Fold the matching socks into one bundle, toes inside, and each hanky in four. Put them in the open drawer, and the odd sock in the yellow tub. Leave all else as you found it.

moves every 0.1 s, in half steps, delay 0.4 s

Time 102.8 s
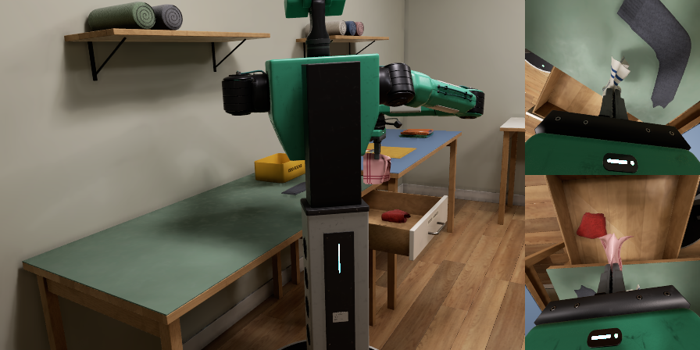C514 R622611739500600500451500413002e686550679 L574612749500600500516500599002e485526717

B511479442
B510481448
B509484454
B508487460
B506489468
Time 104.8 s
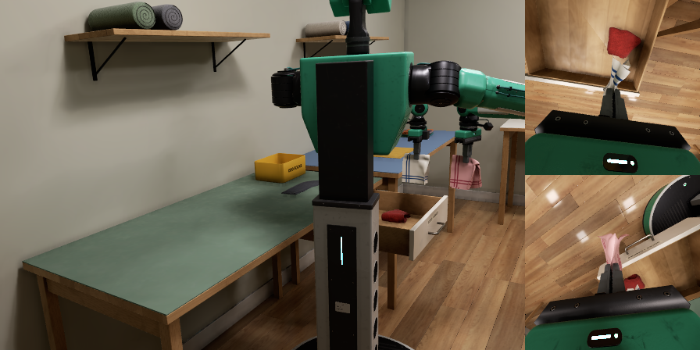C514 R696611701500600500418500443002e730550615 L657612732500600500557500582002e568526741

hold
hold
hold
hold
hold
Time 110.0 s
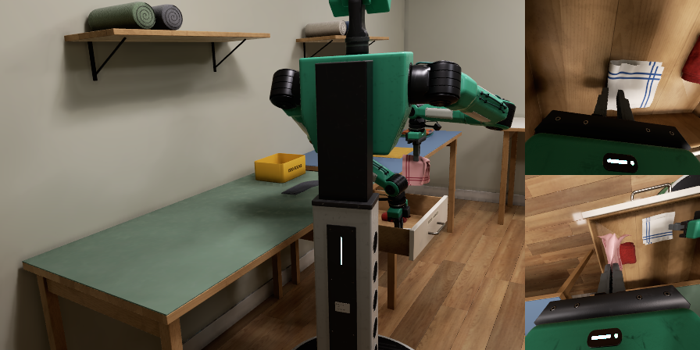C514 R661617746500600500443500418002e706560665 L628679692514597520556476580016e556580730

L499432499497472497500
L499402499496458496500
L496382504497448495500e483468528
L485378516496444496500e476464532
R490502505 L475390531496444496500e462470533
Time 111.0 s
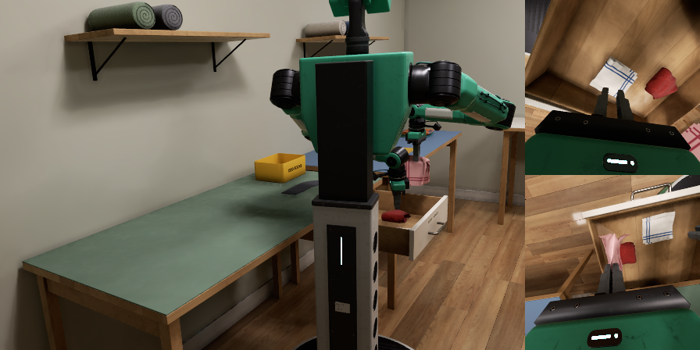C514 R660618746500600500442500418002e705560666 L625649695507598520506479598016e549573737

R428546535508500494500 L422490596496444496500e393490514
R448546516511500494500 L422490599496444496500e393486509
R463548496514500494500 L422490602497442495500e398482503
R465556479516500491500 L423490601496444496500e406482497
R463562467518500489500 L423490598496444496500e415482493
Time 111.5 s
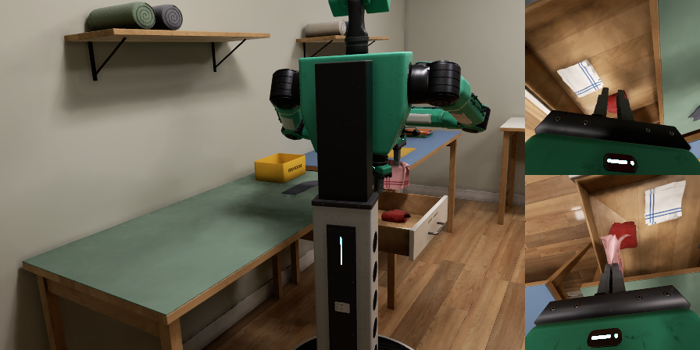C514 R641626760501600501443501418002e689564680 L609640717501598518453485587016e525570744

R465556461515500489500 L422490599496444496500e423484490
R469546456514500491500 L422490599496444496500e431482490
R472540456512498492500 L422490599496444496500e441480491
R470540452512500492500 L423490601496444496500e450482490
R464546444512500492500 L425490599496444496500e460488488
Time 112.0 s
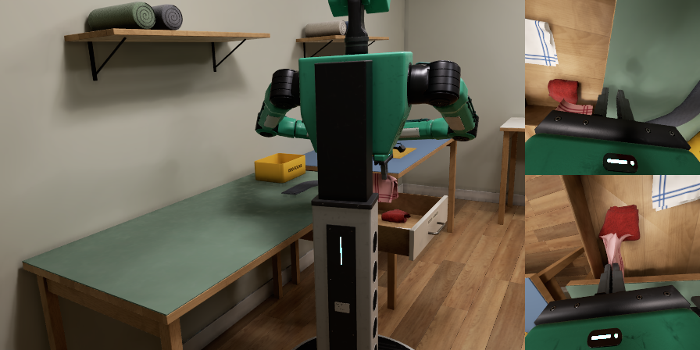C514 R628641758509599514444517419002e682572680 L588638745497599512414492550016e498565744

R461546441512500492500 L425490596496444496500e468488490
R466536448509500492500 L426490595496446496500e478490494
R471530455508500494500 L434490586498452496500e489494498
R470536452508500494500 L450492565500462497500e494494500
R467546447508500494500 L466494544499474499500
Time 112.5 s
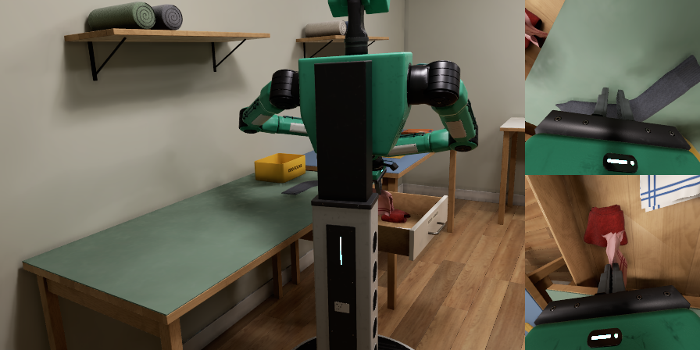C514 R619654746518595526446531422002e681580675 L566636774497600505400497498016e481561741

R467548447508500494500 L478494531499482499500
R467546449510500495500 L485494519500488500500
R467550449507500495500 L492496509
R469548454507500495500
R474542460507500495500e471524487
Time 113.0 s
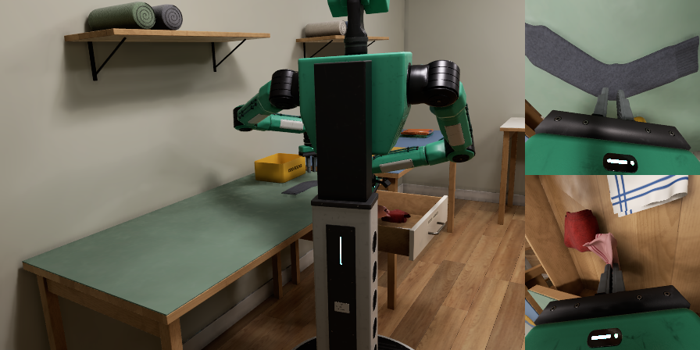C514 R610665732524591534448542425002e675589671 L549634795500600500409500459016e476558740

R481532467505498497500
R491514484
hold
hold
hold
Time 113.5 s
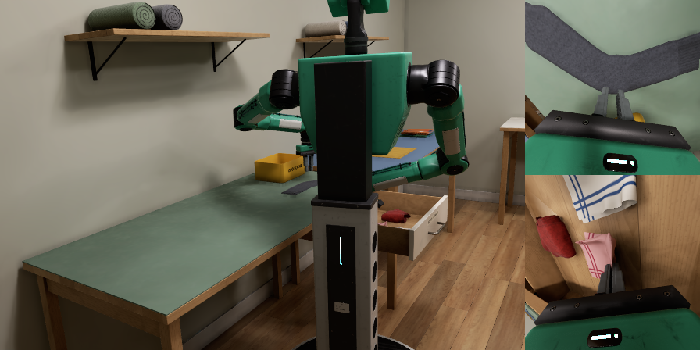C514 R601678719528587541450549429002e667599665 L547634798500600500411500454016e477558740

hold
R503498497 L501496496
R504498498 L504496496
hold
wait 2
L501508499500498500534
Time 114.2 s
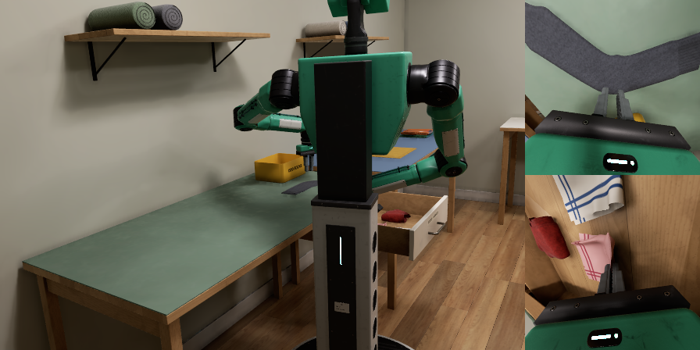C514 R600680717528586542451550429002e666600665 L547634798500600500411500454016e477558740

L503534500
L503552503500498500500
L503554503
L503544500501498499500
L501534499
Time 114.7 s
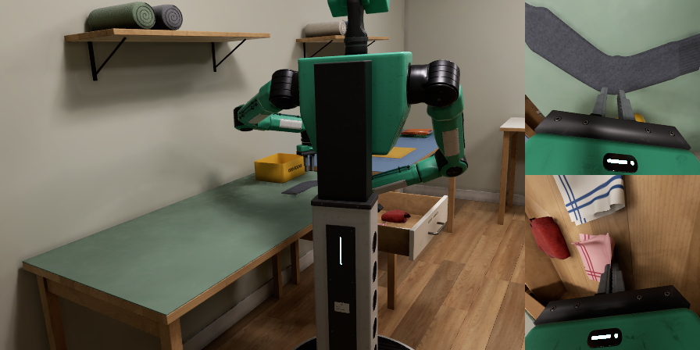C514 R600680717528586542451550429002e666600665 L548634798500600500412500453031e477558740

L501522499501498501500
L501512499
L500504497
L500504497
hold
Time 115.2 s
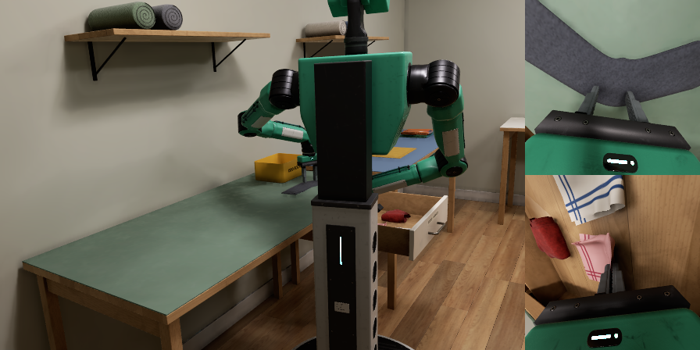C514 R600680718528586542451550429002e666600665 L548648799501600500412500452050e481565739

hold
R501498499500500500514 L500502497500500500490
L500502497500500500490
L500502497500500500490
L498502496499500501490
L498502496499500501490
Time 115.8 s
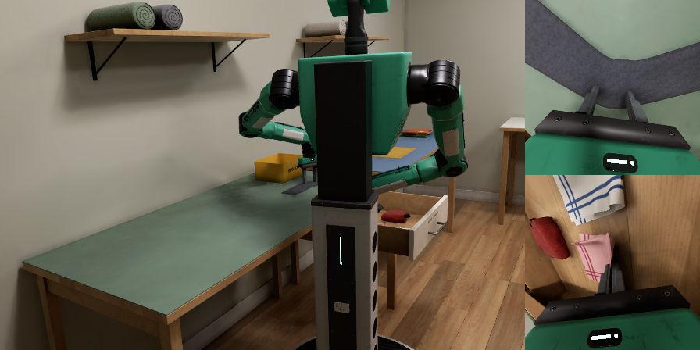C514 R600680717528586542451550429003e666600665 L548649799500600500413500451050e482565739

L500502497500500500490
L500502497500500500490
L498502496500500500490
L498502496500500500490
L500502497500500500491
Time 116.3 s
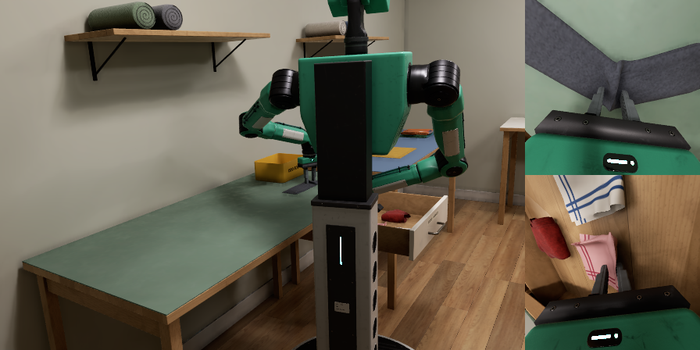C514 R600680717528586542451550429016e666600665 L548649799500600500413500451028e482565739

L500502497499500501494
L500502497499500501495
hold
hold
R498492496495502503500 L498494496501502501500
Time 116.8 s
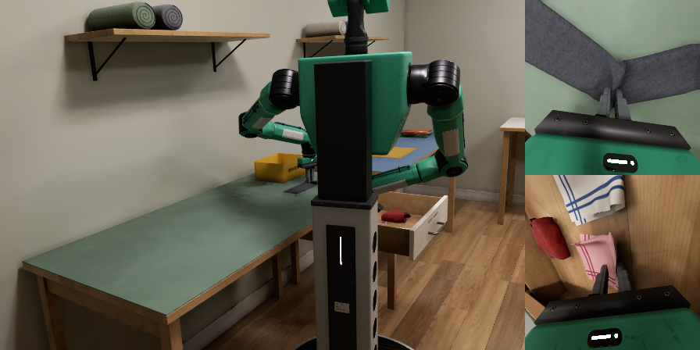C514 R600680717528586542451550429016e666600665 L548649799501600500413501451004e482565739

R494476489482502511500 L497474497503508503490
R492466485473500519500 L496444502504514501500
R494476486470500522500 L496414504506520503500
R494496489474500517500 L495394506506524505500
R495520490486500509500 L493386507506528505500e482448511
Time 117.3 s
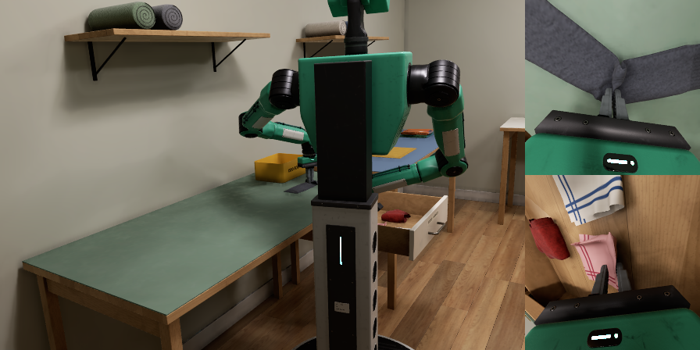C514 R599679717527588538449547427016e666600665 L548648799500600500412500453004e482565739

R497534492 L492384509506530505500e484448509
R497532492 L492384506506530505500e486454506
R497520495 L492384506506528505500e489454506
R498508496 L493384507507528504500e489452506
R500492497 L492384509507530504500
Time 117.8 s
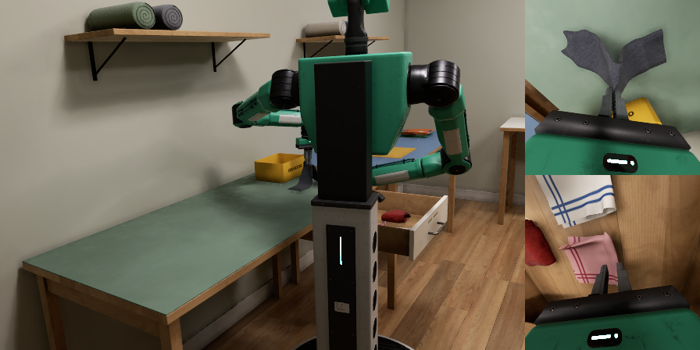C514 R598678714514597519445523420016e670598664 L546623801497600507404499473004e475555740

R501468499499504501500 L488384513506532505500
R501442499496508504500e516480512 L479392524507534507500
R501422499495510506500e522474514 L464406543509534505500
R501408499495512506500e522474514 L450428562509534505500
R501404496495512506500 L438456576509532505500
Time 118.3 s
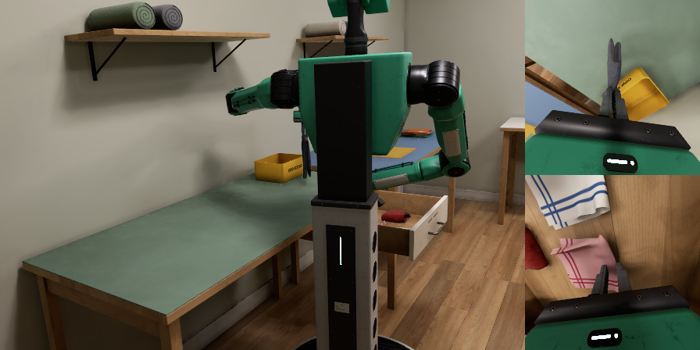C514 R597681713514597519444524420016e669600663 L544591804496599515400495501004e470541741

R505400497493514505500 L432474585509532505500
R518404498492514506500 L430484587509530505500
R537412498493514507500 L431496586509530505500
R558424495493514507500 L436520577507530507500e518500510
R575438494492514506500 L450548562506524505500
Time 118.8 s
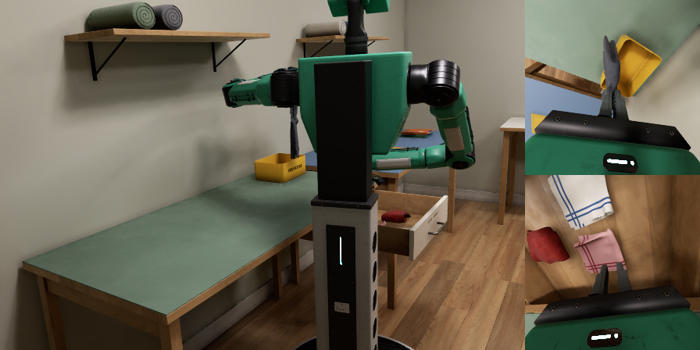C514 R597657713510599513435517426016e675594666 L530571820497597523406489532004e468533741

R585452495492514506500 L468578539501512501500
R586460497493514507500 L484602518496504502500
R586462497495512506500e562466464 L495610506494502500500
R578466497496510504500 L501602499494500500500
R559476497495508503500 L501588496
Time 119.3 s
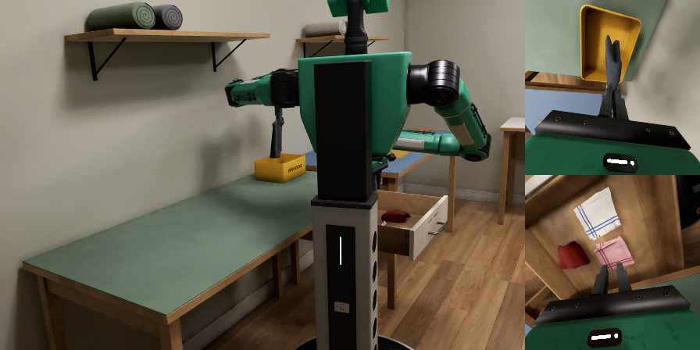C514 R612636713505600505425507434016e687587664 L513578842499596528417483554004e471532743

R539484495496506502500 L501576496497500500500
R518490498 L503570497496500499500
L503568497496500499500e535526509
L503568497496500502500e539524511
R500500497 L503564500497500500500e542528508
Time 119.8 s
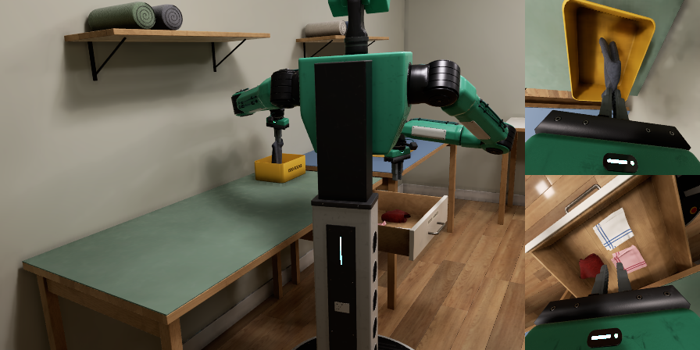C514 R632628713500600500419500442016e702579654 L512605843499597524418486555004e476543744

L504566498500500500500e539532505
L503564497503500500500
L501556499507500501500
L501540499508500500500
L501520496
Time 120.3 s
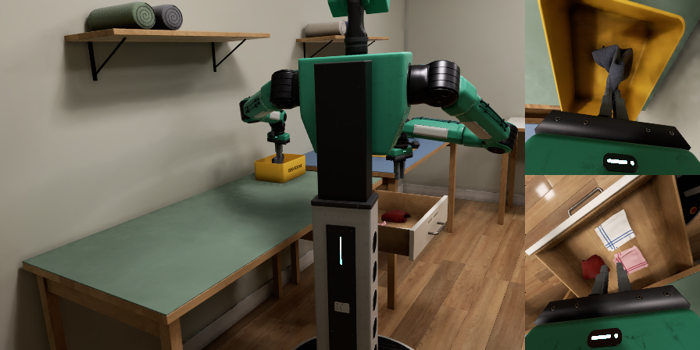C514 R633627713500600500418500443016e704578653 L513625844499598520417488555004e484551745

hold
hold
hold
hold
R501498499500500500534 L500496497500500500540
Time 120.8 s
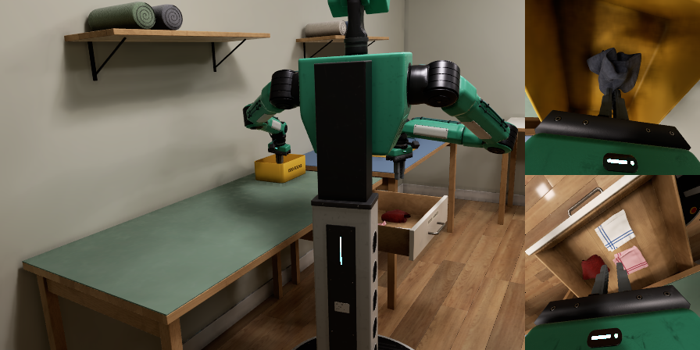C514 R633627713500600500418500443016e704578653 L513637844500597524417486555004e487557744

L500496497500500500540
L501496496500502500540
hold
hold
hold
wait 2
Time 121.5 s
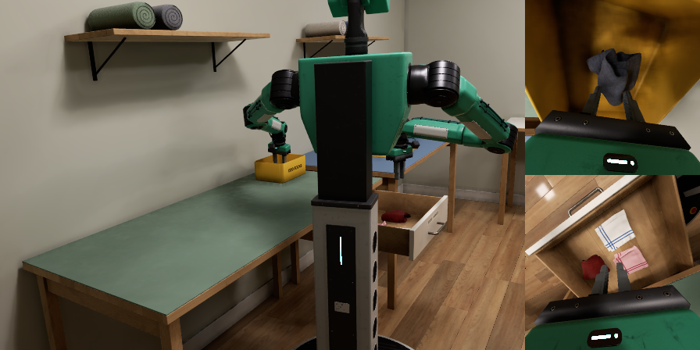C514 R633627713500600500418500443016e704578654 L513637844500597524418486555050e487557745

L500486497
L501460499
L503430494
L502402489
L501390474499498501500e457448497
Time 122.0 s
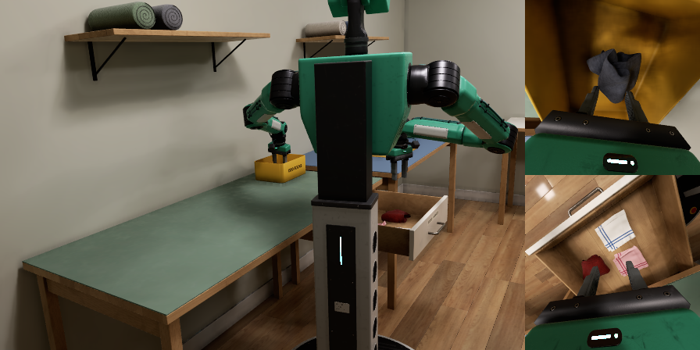C514 R633627713500600500418500443050e704578654 L513637844500597524418486555049e487557744

L503390452494498500500
L503402425487500499500
L504424399480500498500
L503442385476498500500
L503456385479498500500
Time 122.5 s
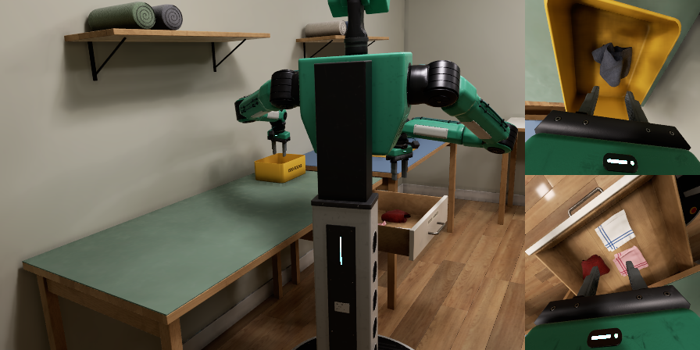C514 R633627713500600500418500443050e704578654 L513617842499597524418486555049e477548743

L503466398482500500500
L503476422484500499500
L504484447487500499500
L504492474e499494499
Le503496503
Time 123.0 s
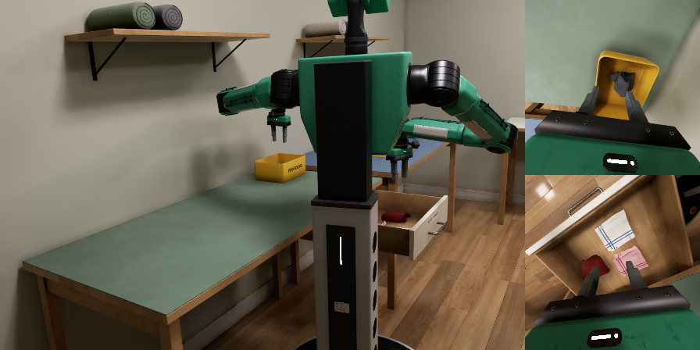C514 R633627713500600499418500443050e704578653 L514598816499600508417495555049e460540735

hold
hold
hold
L501498496
hold
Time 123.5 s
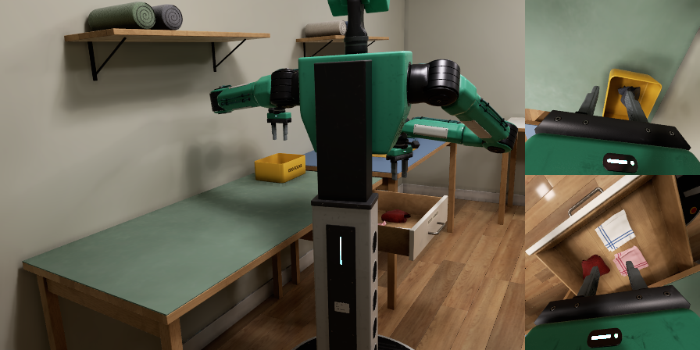C514 R633627713500600500418500443050e704578653 L514595804499600500417500556049e455538731

hold
hold
hold
hold
hold
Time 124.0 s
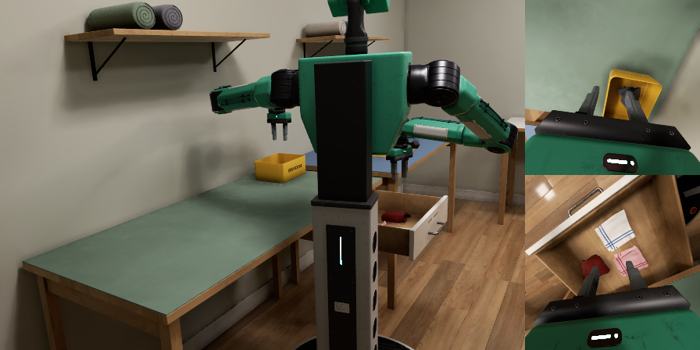C514 R633627713500600500418500443050e704578654 L514595804500600500417500556049e455538731

hold
hold
hold
hold
hold
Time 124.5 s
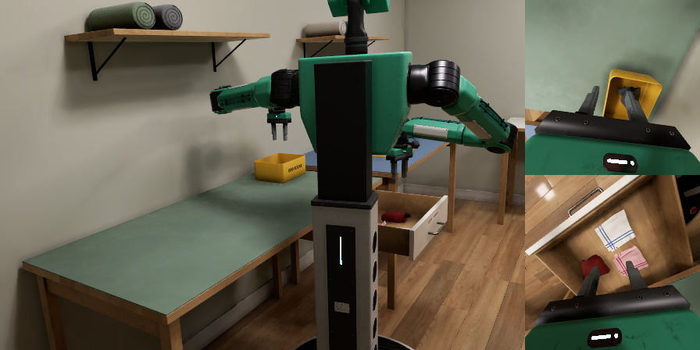C514 R633627713500600500418500443050e704578653 L514595804500600500417500556049e455538731

done
